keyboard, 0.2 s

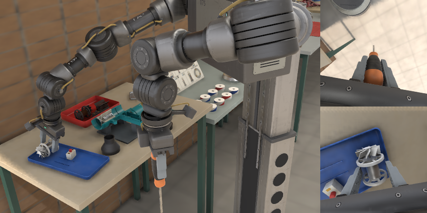R -472 744 1216, -28 94 19, -78 -34 53, 54. L -23 518 718, 0 100 1, 23 1 -97, 29. Base. Camera 791, -2 44 90, 100 4 0

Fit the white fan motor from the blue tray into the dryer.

R> f6 x3 L> x29
